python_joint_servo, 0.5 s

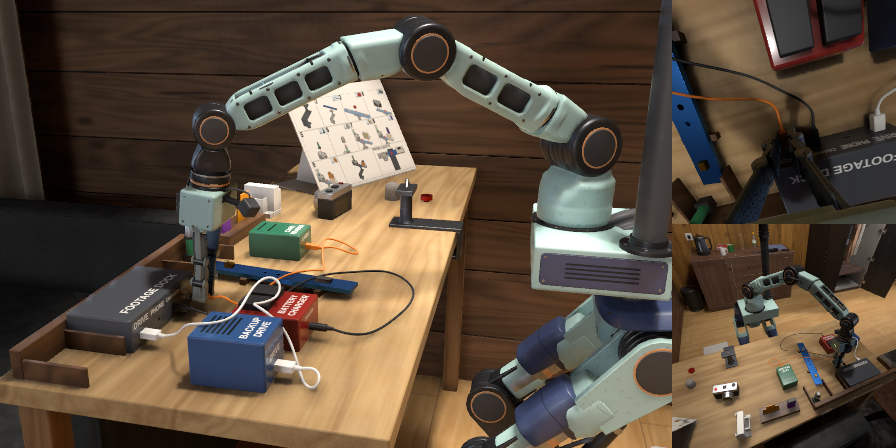R joints -33 56 -10 59 5 59 26, 638 304 39, 13 -1 -99, 2 100 0, 13. Torso joints 241. Base. Camera 143 1332 506, 24 -92 -30, -97 -25 -1
arm.servo_j([-0.572, 0.978, -0.170, 1.028, 0.088, 1.034, 0.459])
arm.gripper.move(0.013)
torso.move(0.241)
base.move(0.000, 0.000, 0.000)

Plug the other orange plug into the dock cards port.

arm.servo_j([-0.561, 1.011, -0.168, 0.967, 0.089, 1.060, 0.456])
arm.gripper.move(0.007)
